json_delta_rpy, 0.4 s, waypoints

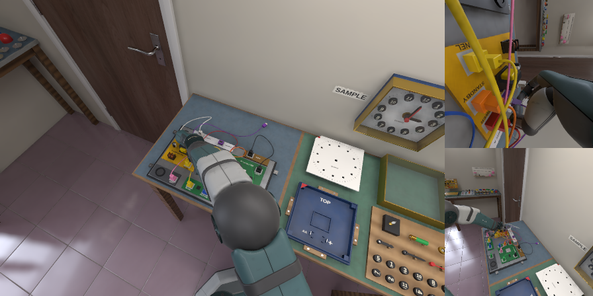R -52 747 29, 41 56 -72, -79 61 2, 3, tips 17 34 106, 18 58 109, 7 45 62. Base. Head 77 58. Camera -45 240 742, 11 51 -85, 98 -22 0

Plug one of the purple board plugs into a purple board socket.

{"arm": {"position": {"x": -1.9, "y": -1.2, "z": 11.0}, "rotation": {"roll": -2.1, "pitch": 0.0, "yaw": 0.0}, "grip": 0.00, "thumb": {"thumb_x": 0.4, "thumb_y": 7.0, "thumb_z": -4.2}, "index": {"index_x": 1.1, "index_y": -7.5, "index_z": -3.8}, "middle": {"middle_x": 0.0, "middle_y": -0.4, "middle_z": 0.4}}, "head": {"pan": -0.1, "tilt": 0.0}}
